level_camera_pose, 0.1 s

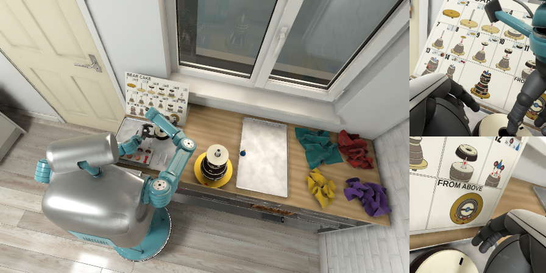R -166 1208 740, -13 99 -8, 88 15 45, 56, tips 15 11 124, 24 83 125, 6 83 125. L -249 1193 699, 71 60 37, 47 0 -89, 40, tips 15 -10 124, 15 -84 125, 6 -44 74. Base. Camera 1263, 6 87 49, 100 -7 0
R459802435487599492588515545056t500500500i500500500m500500500 L438798425571560537547500411040t500500500i500500500m500500500 B500500500

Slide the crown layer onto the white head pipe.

R458806435487599493588515545057 Lm500501499
